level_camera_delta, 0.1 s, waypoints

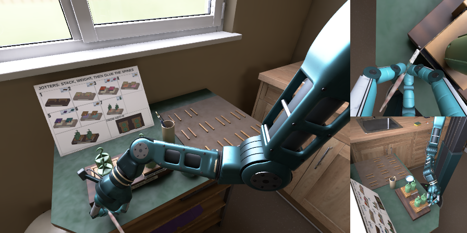R -207 522 259, -35 94 3, 66 22 72, 1, tips 0 -14 151, 4 2 152, -6 4 152. Base. Camera 551, -1 59 81, 100 2 0

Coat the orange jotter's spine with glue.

R523499513500498499509t500516491i478488483m522488483 B500500500
